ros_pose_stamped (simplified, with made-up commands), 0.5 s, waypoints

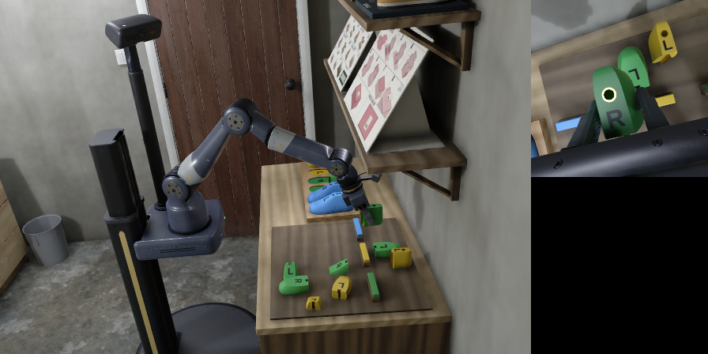R 689 -184 140, 40 -1 -92, -1 -100 0, 46. Base. Camera 438 -1531 1005, -5 89 -45, 99 0 -10
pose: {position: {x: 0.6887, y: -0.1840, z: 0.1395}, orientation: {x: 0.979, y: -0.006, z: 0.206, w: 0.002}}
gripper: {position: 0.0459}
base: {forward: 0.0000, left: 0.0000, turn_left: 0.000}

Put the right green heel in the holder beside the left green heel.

pose: {position: {x: 0.6683, y: 0.0077, z: 0.1410}, orientation: {x: 0.979, y: -0.005, z: 0.205, w: 0.000}}
gripper: {position: 0.0360}
base: {forward: 0.0000, left: 0.0001, turn_left: 0.000}
